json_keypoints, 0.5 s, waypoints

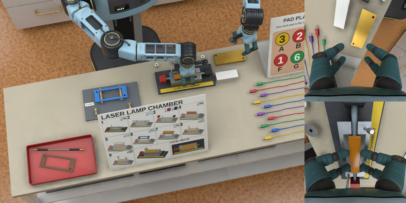R 475 122 836, -1 0 -100, 98 -20 -1, 20, tips 19 -19 109, 19 17 108, -19 17 108, -19 -18 109. L 475 389 937, 0 0 -100, -99 -12 0, 50, tips 19 33 131, 19 -33 131, -19 -33 131, -19 32 131. Base. Camera 1239 -310 2625, -36 13 -92, 36 93 -1
{"right": {"points": [475.8, 121.8, 956.1, 455.5, 126.4, 836.3, 494.5, 118.4, 836.0], "thumb": [18.6, -18.7, 108.8], "index": [18.6, 17.3, 108.5], "middle": [-18.6, 17.4, 108.4], "ring": [-18.6, -18.1, 108.7]}, "left": {"points": [474.5, 389.3, 1056.5, 440.2, 384.8, 936.4, 509.3, 393.4, 936.6], "thumb": [18.8, 32.9, 130.9], "index": [18.6, -33.0, 131.4], "middle": [-18.6, -32.6, 131.0], "ring": [-18.6, 32.1, 130.8]}, "base": [0.0, 0.0, 0.000]}

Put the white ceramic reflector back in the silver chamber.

{"right": {"points": [474.8, 121.7, 965.7, 451.7, 126.9, 845.8, 496.4, 117.8, 845.5], "thumb": [18.6, -21.5, 108.9], "index": [18.6, 20.6, 108.5], "middle": [-18.6, 20.7, 109.0], "ring": [-18.6, -21.3, 108.6]}, "left": {"points": [476.6, 386.4, 1054.7, 441.9, 382.0, 934.6, 511.7, 390.0, 934.7], "thumb": [18.8, 33.1, 131.0], "index": [18.6, -33.6, 131.4], "middle": [-18.6, -33.1, 131.0], "ring": [-18.6, 32.6, 130.8]}, "base": [0.0, 0.1, 0.000]}
